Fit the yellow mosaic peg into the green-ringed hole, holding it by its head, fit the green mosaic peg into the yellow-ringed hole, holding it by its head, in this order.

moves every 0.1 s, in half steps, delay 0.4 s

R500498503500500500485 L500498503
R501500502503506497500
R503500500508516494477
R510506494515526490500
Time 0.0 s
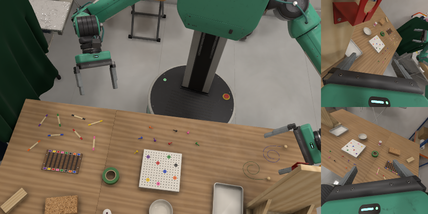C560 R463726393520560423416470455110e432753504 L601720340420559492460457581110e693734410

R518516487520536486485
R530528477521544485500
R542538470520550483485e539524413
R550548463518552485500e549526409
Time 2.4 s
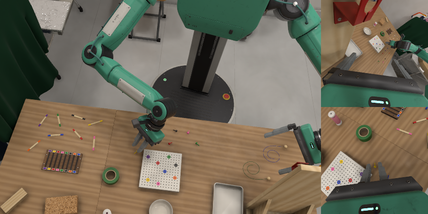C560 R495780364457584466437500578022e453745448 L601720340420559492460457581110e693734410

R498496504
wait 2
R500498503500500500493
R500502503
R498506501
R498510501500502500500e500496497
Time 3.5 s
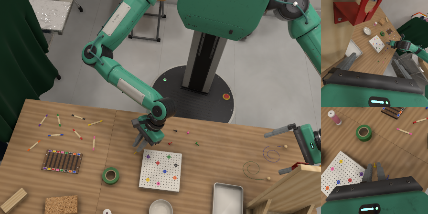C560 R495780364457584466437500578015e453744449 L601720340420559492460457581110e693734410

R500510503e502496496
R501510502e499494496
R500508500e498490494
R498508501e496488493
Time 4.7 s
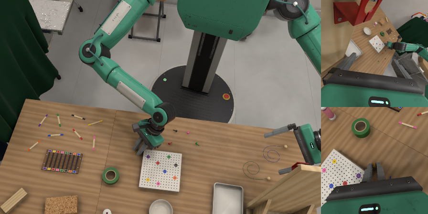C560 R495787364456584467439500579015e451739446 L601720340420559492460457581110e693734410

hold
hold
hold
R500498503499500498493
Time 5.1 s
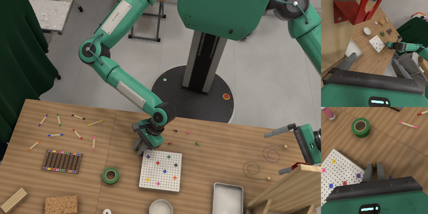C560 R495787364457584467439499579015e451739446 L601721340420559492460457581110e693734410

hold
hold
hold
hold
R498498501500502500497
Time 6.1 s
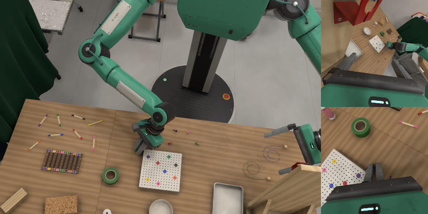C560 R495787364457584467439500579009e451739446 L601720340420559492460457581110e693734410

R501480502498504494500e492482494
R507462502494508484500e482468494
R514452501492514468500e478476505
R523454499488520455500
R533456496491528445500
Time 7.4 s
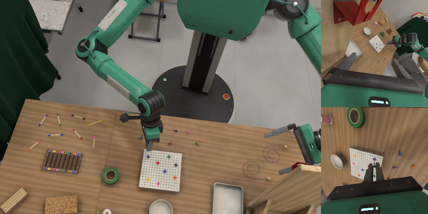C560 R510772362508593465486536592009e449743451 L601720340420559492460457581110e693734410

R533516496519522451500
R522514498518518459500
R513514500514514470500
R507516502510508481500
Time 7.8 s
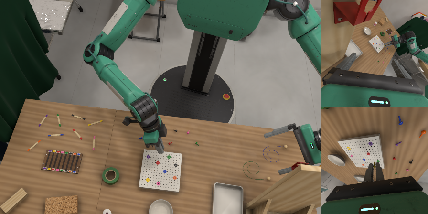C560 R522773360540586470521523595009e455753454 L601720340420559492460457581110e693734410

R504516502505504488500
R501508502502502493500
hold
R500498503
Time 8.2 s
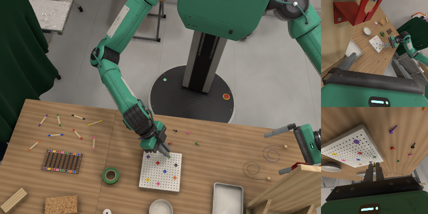C560 R526777359559576474537504593009e459759457 L601720340420559492460457581110e693734410

hold
hold
hold
R500502500497500503500
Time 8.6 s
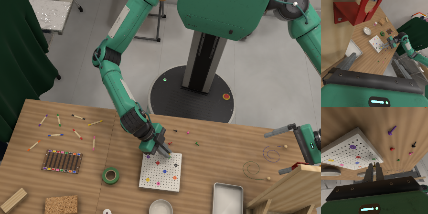C560 R527779359562574474538500592009e459760458 L601720340420559492460457581110e693734410

R503504500493500504500
R501504502
R498504501
hold
R500500503
hold
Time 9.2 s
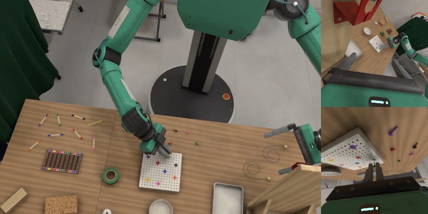C560 R528780359561574472538504592009e460760458 L601720340420559492460457581110e693734410

hold
R498500501
R497502503
R500504503
R500504503
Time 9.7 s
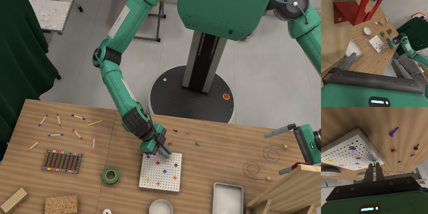C560 R527780359561574472538504592009e460761458 L601720340420559492460457581110e693734410

R500506503
R498504501
R498502501
hold
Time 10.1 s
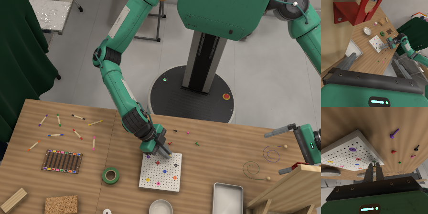C560 R527781359561574472538504592009e460761459 L601720340420559492460457581110e693734410

hold
R498502501506500516500
R498504501513500531500
R500504503516500538500
R500504503518500537500
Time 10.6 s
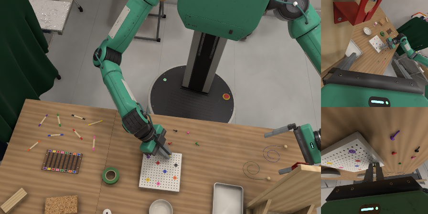C560 R527782359561574472538504592009e460761459 L601720340420559492460457581110e693734410

R500502503517498536500
R500502503517498536500
R500504503517500536500
R498504501517500536500
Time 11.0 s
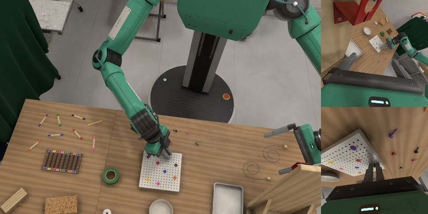C560 R527783359541589481537503593009e462754450 L601720340420559492460457581110e693734410

R498502501515498537500
R500504503515498534500
R500504503509500521500
R500506503504500507500
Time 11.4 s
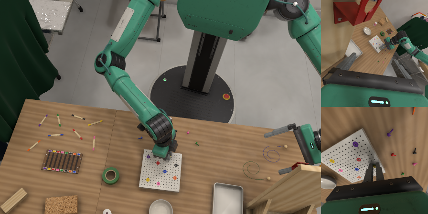C560 R527784359516598493536501593009e467747439 L601720340420559492460457581110e693734410

hold
R500506503500500500510
R500504503500500500505
R500500503
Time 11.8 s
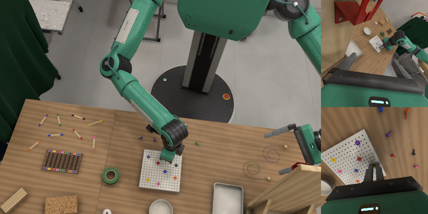C560 R527784359500600500535500594009e472743433 L601720340420559492460457581110e693734410

R500492503
R501484507
R503484513
R504492517
R504502515
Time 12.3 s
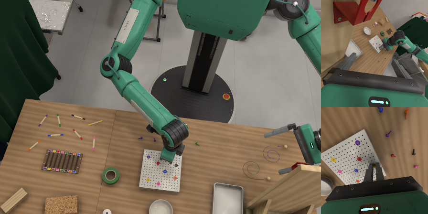C560 R527784359499600500535500594009e473742433 L601720340420559492460457581110e693734410

R501508507
R500508503
hold
hold
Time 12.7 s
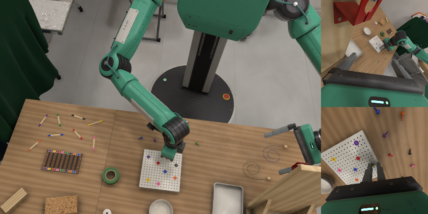C560 R528782361499600500535500594014e472743434 L601720340420559492460457581110e693734410

R500486503499494498500
R502468506497484497503
R505460506495468494500
R506464508491452492506
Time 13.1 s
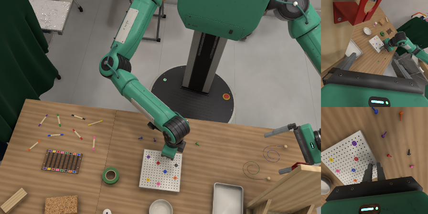C560 R528783361499600500535501594014e472743434 L601720340420559492460457581110e693734410

R509470511487440490500
R514474514484436490503
R517478514482434491500
R520480515482434494503
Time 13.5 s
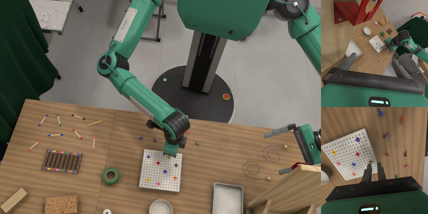C560 R529777362504600496514503599020e468741434 L601720340420559492460457581110e693734410

R521484516481436495500
R523488518481436495503
R523492518476436496500
R525496518475436498504
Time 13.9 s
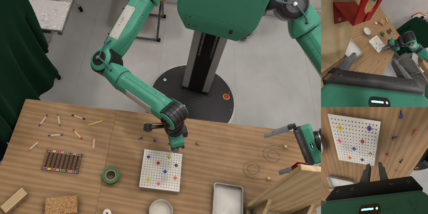C560 R533772364513598488467516593026e463739437 L601720340420559492460457581110e693734410

R527500519473436499500
R528502521473438502500
R527506519471440503503
R527508519469438503506
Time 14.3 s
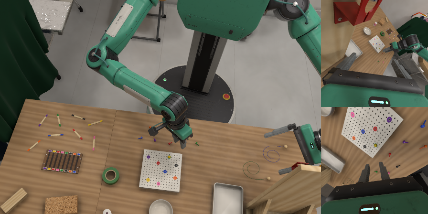C560 R538771368523595480430530565033e458739440 L601720340420559492460457581110e693734410

R527510517469440503500
R525512518467442504500
R524514516464442507500
R523516515462442508500
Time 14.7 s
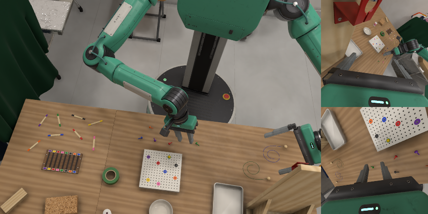C560 R544772371532591473409537520039e455739443 L601720340420559492460457581110e693734410

R522518510462444508500
R519520510462446511500
R518518509462450511500
R514516507466456510500
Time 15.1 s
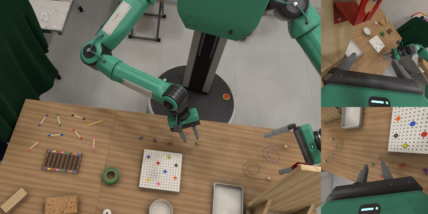C560 R550775374540585466410531471039e452740446 L601720340420559492460457581110e693734410

R509514505471464509500
R505512503474470506500
R505514503483482504500
R504514502491492502500
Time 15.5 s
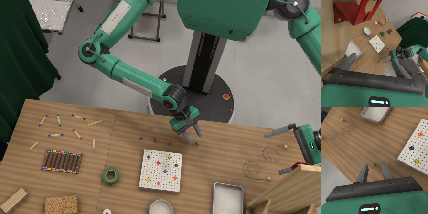C560 R554780375548579461426512434039e450741449 L601720340420559492460457581110e693734410

R504508502
hold
hold
hold
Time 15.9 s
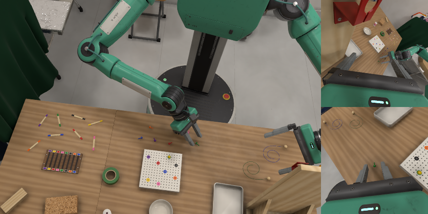C560 R555783376551575458436500423039e449742450 L601720340420559492460457581110e693734410

R498500501500500500480
R502502499502498499500
R502506499
R502508499
R501510502
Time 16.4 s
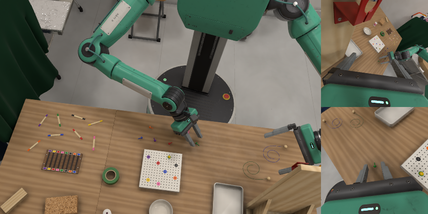C560 R555783375551575458436500423031e449742450 L601720340420559492460457581110e693734410

R503508503e503498495
R501508502
R500508500
R500510503
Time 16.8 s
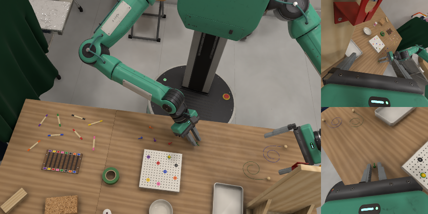C560 R556785375552575459437501422019e450743450 L601720340420559492460457581110e693734410

R500510503
R500498503
hold
hold
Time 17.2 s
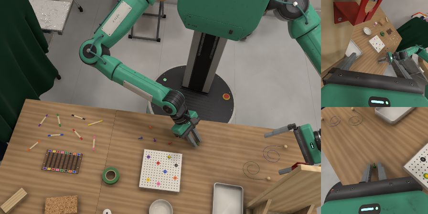C560 R556787375552575459437501422019e450743449 L601720340420559492460457581110e693734410

hold
hold
hold
R498498501500500500489
